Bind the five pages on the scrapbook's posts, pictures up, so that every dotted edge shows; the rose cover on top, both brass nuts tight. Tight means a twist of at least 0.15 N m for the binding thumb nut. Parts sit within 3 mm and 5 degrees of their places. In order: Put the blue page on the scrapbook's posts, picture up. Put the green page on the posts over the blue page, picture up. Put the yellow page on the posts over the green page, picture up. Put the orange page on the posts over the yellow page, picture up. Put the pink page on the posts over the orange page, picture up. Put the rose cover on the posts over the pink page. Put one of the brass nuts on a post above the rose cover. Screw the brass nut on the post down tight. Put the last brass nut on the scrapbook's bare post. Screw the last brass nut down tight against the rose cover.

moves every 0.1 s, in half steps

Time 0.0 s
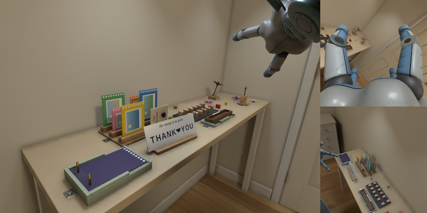C517 R572483373533507594594500467161t500407658i593500658m500593658r407500658e580443273

hold
R495502504496498492500
R486504510489492480500
R478504514484488467500
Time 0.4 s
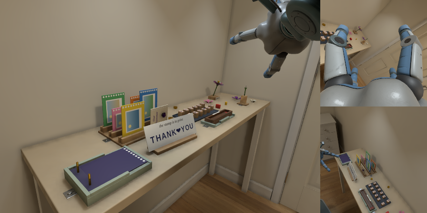C517 R570483374531509595595489470161t500407658i593500658m500593658r407500658e580443273

R475506519480486459500
R469508523477482449500
R463510525475476441500
R459510527474472436500
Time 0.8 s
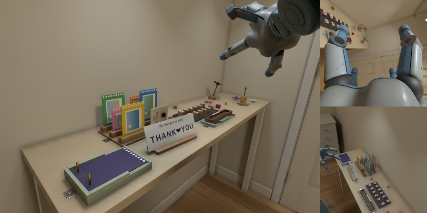C517 R562485379521515597585449489161t500407658i593500658m500593658r407500658e581443273

R456510528474470433500
R457512531477468432500
R457512531479466432500
R457510531482464431500
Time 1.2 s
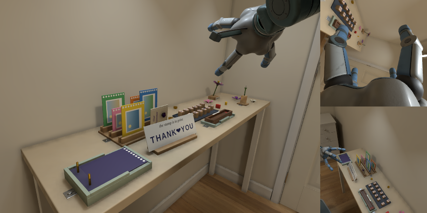C517 R552488386508524597548414517161t500407658i593500658m500593658r407500658e581443273

R458510529485462431500
R458512529488460430500
R457512531489460431500
R457512531493460434500
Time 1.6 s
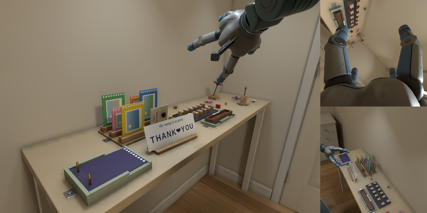C517 R543491392495531595493405531161t500407658i593500658m500593658r407500658e579444274

R457510531496458433500
R458510529498456433500
R458512529500454434500
R457512531503452436500
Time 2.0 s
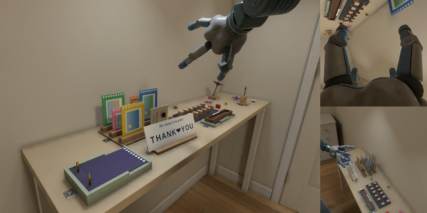C517 R533493398482538591440422521161t500407658i593500658m500593658r407500658e575444278

R457512531505452437500e484502533
R457512531508452440500e486502537
R458512532511450439500e486502541
R458512529513448440500e485502543
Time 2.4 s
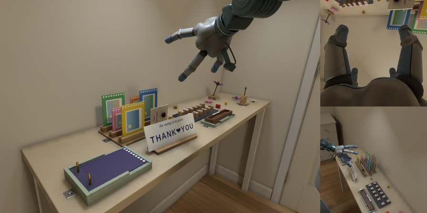C517 R523496405469544584410458489161t500407658i593500658m500593658r407500658e572444286

R457512531514448442500e471494545
R455512532517448444500e473498549
R457512526521446446500e479502551
R459512534522446447500
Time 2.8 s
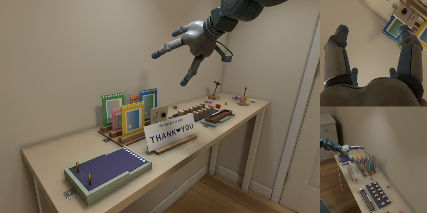C517 R513499411457549575413500450161t500407658i593500658m500593658r407500658e567444297

R459512530524444448500
R457512531526444452500
R455514532528444456500
R459516530528448461500
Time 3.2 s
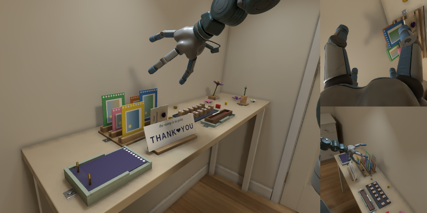C517 R504502418446553565447538425161t500407658i593500658m500593658r407500658e563445310

R460518528526454467500
R466520527521464473500
R471520524518472481500
R476518517514480488500
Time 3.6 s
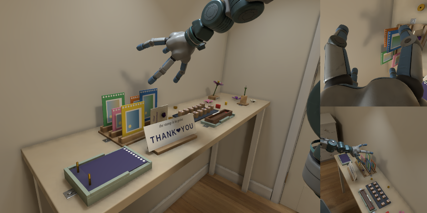C517 R496506423440554559476557422161t500407658i593500658m500593658r407500658e561447322

R482518515507490493500e487536518
R489514509502496497500
Re503534500
hold
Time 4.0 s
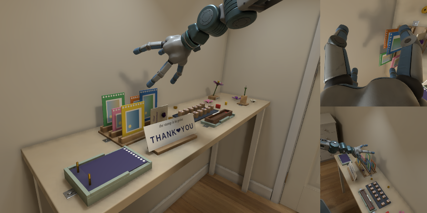C517 R494509425439555557480559422161t500407658i593500658m500593658r407500658e559453324

hold
R497502500
R489514509
R480524515
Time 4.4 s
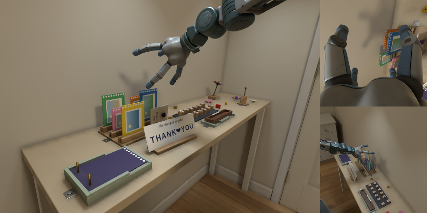C517 R493510426439555558480559422161t500407658i593500658m500593658r407500658e559455325

R471534521
R466540525
R466540527
R469534527
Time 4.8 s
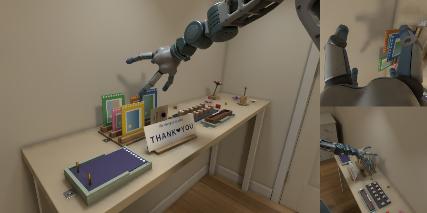C517 R486519431439555558480559422161t500407658i593500658m500593658r407500658e555459332

R476526524
R480520518
R485514514
R489510509
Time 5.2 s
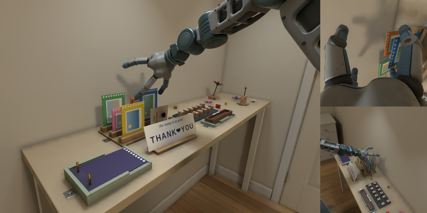C517 R482522435439555558480559422161t500407658i593500658m500593658r407500658e551463337

R494506505
hold
hold
Rt500506500i494500500m500494500r506500500
Rt500512500i488500500m500488500r512500500
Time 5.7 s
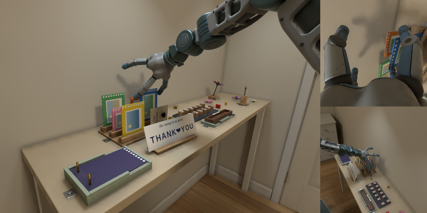C517 R481523435439555558479559422161t500410658i590500658m500590658r410500658e551463338

Rt500512500
Rt500511499i489500499m500489499r511500499
Rt500502500i501500500m500501500r499500500
Rt500503501i492500502m500492502r506500502
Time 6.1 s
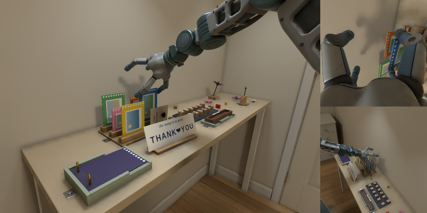C517 R481523435439555558479559422143t500421658i583500657m500583657r419500658e551463338

Rt500510503i479500505m500479505r518500504
Rt500520502i464500503m500464503r534500502
Rt500519502i464500502m500464502r531500501
Rr521500499
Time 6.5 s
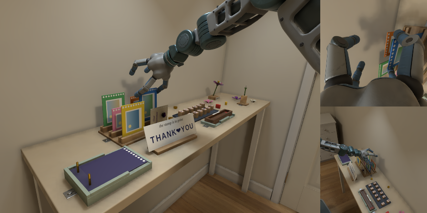C517 R481523435439555558479559422120t500440660i580500659m500580659r450500661e551463338

Rt500502500i469500502m500469502r505500500
Rt500484497i494500498m500494498r474500497
Ri493500498m500493498r472500497
Ri491500498m500491498
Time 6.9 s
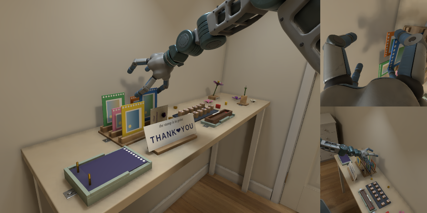C517 R481523435439555558479559422132t500430659i581500657m500581657r436500660e551463338

Ri489500499m500490499
Ri488500500m500488500
Ri487500501m500487501
Ri487500502m500486502
Ri485500503m500485503
R500498500i484500503m500484503
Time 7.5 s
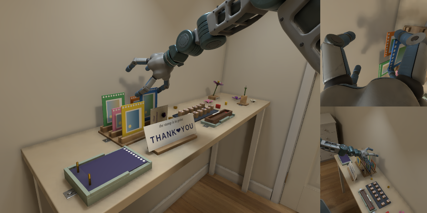C517 R481523435439555558479559422135t500426658i580500655m500580655r426500658e551463338

R500488500i483500503m500483503
R500474500i482500503m500482503
R500458497i481500503m500481503
R500448497i480500503m500480503
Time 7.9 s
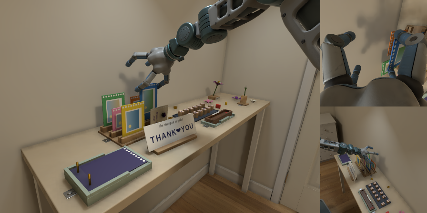C517 R481516435439555558479559422135t500426658i580500656m500580656r426500657e551462336

R499432494i479500503m500479503
R500418490498500499500i478500503m500478503
R502410484497500500500i477500503m500477503
R501410481494500501500i476500503m500476503
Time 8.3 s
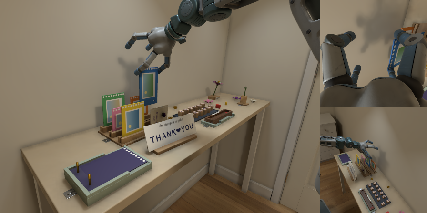C517 R481499432439555557479558421135t500426658i580500657m500580657r426500657e553457333

R502424477489502502500i475500503m500475503
R501440471482506505500i474500503m500474503
R503464465475508507500i473500502m500473502
R502484460470510508500i472500502m500472502
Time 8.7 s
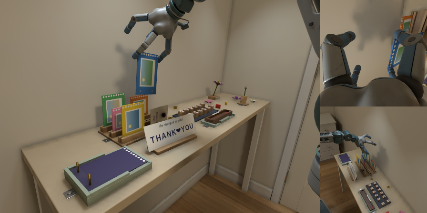C517 R482488425440561552473545415135t500426658i580500657m500579657r426500657e554453330

R504504459463514508500i471500502m500471502
R502520455455516508500i470500501m500470501
R502528455454518507500i469500501m500469501
R503532453454520507500i468500501
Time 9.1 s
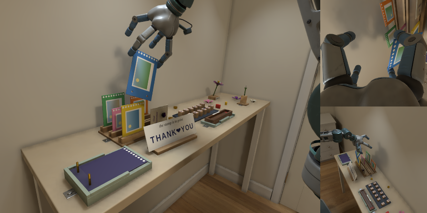C517 R482492416442572538459515410135t500426658i579500657m500579657r426500657e555451330

R503532453453522504500i467500501m500468501
R502532452454522502500i466500500m500467500
R503534453454522499500i465500500m500466500
R503532453455524498500m500465500
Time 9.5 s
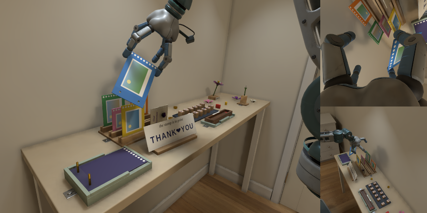C517 R483500405446581522444485418135t500426658i579500657m500579657r426500657e555451332

R503532453456526496500i464500500m500464500
R503532453456526496500i463500499m500463499
R503532453456526493500m500462499
R502532455457526492500i462500499
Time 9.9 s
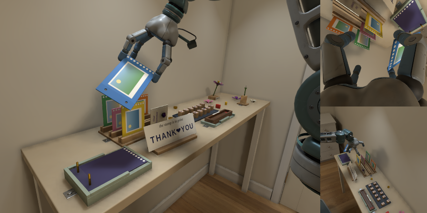C517 R484507394452588506428465440134t500426658i579500657m500579657r426500657e555451335

R501534454458528490500i461500499m500461499
R502534452459528488500i460500499m500460499
R503536453460528487500i459500499
R503542453463526486500i458500498m500459498
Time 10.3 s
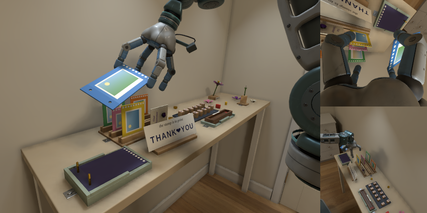C517 R484513385458591491416458465134t500426658i579500657m500579657r426500657e553451340

R502552455466524486500m500458498
R503562458470522487500i457500498
R502574462475520487500i457500498m500457498
R502584462479516488500i456500498m500456498
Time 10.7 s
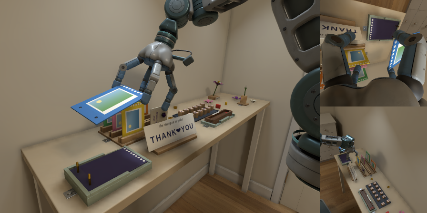C517 R485529374466591476408463491134t500426658i579500657m500579657r426500657e551453342

R501592467484512489500e477520494
R502594472487510491500i455500498m500455498e476524496
R502584477490508493500
R501570481495508494500i454500498m500454498
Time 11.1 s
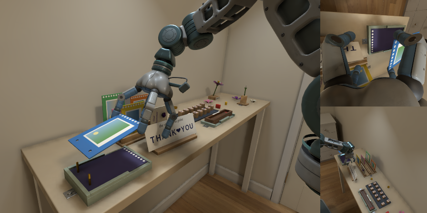C517 R485548368469590470405468501134t500426658i579500657m500579657r426500657e546458342

R501554488496506495500i453500498
R501538491m500453498
R501522496m500452498
R501508498500500500500i452500497
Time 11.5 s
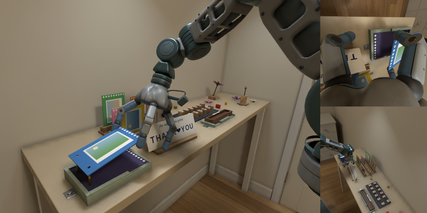C517 R486555367470590469405470503134t500426658i579500657m500579657r426500657e544460343

Rm500451497
Ri451500497
Rm500450497
Ri450500497
R500502500
R497510500
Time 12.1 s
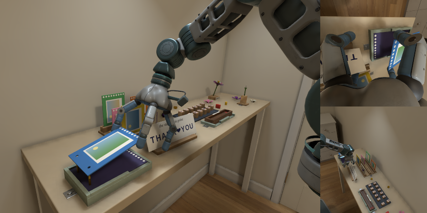C517 R486555367470590469405470503134t500426658i579500657m500579657r426500657e544460343

R497516500
R499516502
R500510500
R500506500
